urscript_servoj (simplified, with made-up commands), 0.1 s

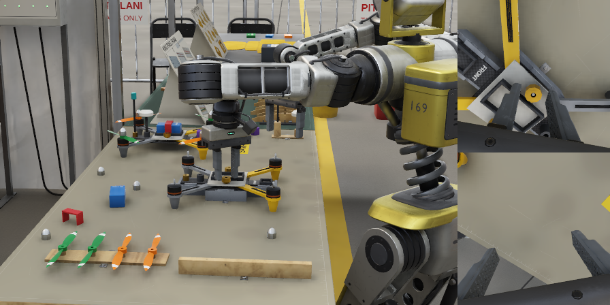R joints 100 9 -108 81 -77 76 -31, 465 3 94, 1 0 -100, 99 17 1, 96. L joints 112 78 -126 129 -95 77 -138, 318 309 63, 0 0 -100, 14 99 0, 34. Torso joints 419. Base. Camera -1071 1308 619, 78 -56 -28, -59 -81 0
right: servoj([1.7501, 0.1588, -1.8860, 1.4119, -1.3506, 1.3180, -0.5418])
right: rq_move(33)
left: servoj([1.9615, 1.3701, -2.1969, 2.2581, -1.6645, 1.3393, -2.4071])
left: rq_move(177)
set_torso([0.419])
set_base([0.000, 0.000, 0.0000])

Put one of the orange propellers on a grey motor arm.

right: servoj([1.7510, 0.1587, -1.8859, 1.4139, -1.3508, 1.3180, -0.5399])
left: servoj([1.9862, 1.4099, -2.1819, 2.2661, -1.6479, 1.3788, -2.3947])
set_base([0.000, 0.000, -0.0001])
